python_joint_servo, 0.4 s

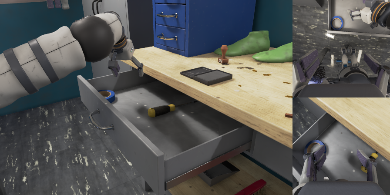R joints 133 13 79 77 -84 -58 29, 570 42 872, 40 34 -85, 60 -80 -4, 90. L joints 170 22 76 68 -45 -115 50, 383 135 1110, 0 0 -100, 0 -100 0, 120. Torso joints 359. Camera 154 -715 1152, 50 76 -41, 83 -56 -5
right.servo_j([2.329, 0.235, 1.379, 1.346, -1.469, -1.018, 0.503])
right.gripper.move(0.090)
left.servo_j([2.960, 0.384, 1.333, 1.190, -0.783, -2.010, 0.881])
left.gripper.move(0.120)
torso.move(0.359)

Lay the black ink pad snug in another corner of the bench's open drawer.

right.servo_j([2.438, 0.335, 1.315, 1.391, -1.498, -1.115, 0.759])
left.servo_j([2.959, 0.385, 1.332, 1.192, -0.784, -2.008, 0.882])
